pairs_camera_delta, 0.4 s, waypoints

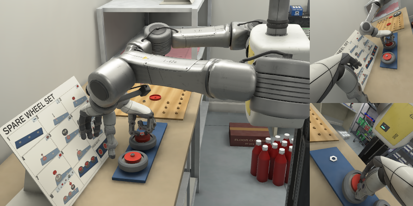R -45 114 1331, 4 92 39, 99 -8 9, 5, tips 17 35 123, 19 66 124, 7 47 74, -11 44 66. L -132 102 955, 3 91 41, 55 32 -77, 104, tips 9 10 133, 25 -112 135, 6 -113 135, -11 -113 131. Base. Camera 708, -4 -91 -41

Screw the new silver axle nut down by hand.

R: position x=+1 y=-1 z=+0 rotation rx=-1.1 ry=-48.0 rz=-20.7 grip=+1 thumb thumb_x=+0 thumb_y=+0 thumb_z=+0 index index_x=+0 index_y=+0 index_z=+0 middle middle_x=+0 middle_y=+0 middle_z=+5 ring ring_x=+0 ring_y=+0 ring_z=+4 | L: position x=+0 y=+0 z=+0 rotation rx=+0.1 ry=+0.0 rz=+0.0 | base forward=+0 left=+0 turn_left=+0.0
